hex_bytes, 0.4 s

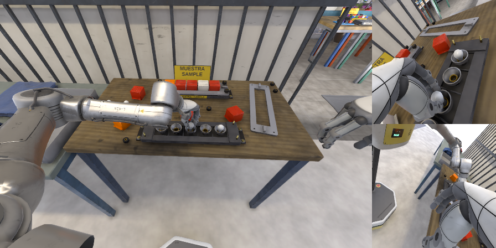R 381 296 218, 0 100 0, -98 0 18, 59, tips 12 13 134, 26 88 135, 7 88 135, -11 44 71. L 20 485 464, 3 100 0, -68 2 -74, 17, tips 16 -33 134, 25 -67 135, 7 -66 135, -11 -47 61. Base. Head 11 46. Camera 1408, 0 72 69, 100 0 0

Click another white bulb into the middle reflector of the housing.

8008008008008008006DF800800800800800800800800800800800800800800818800800800FB67F380180B800800800800800800800800800800800800800800
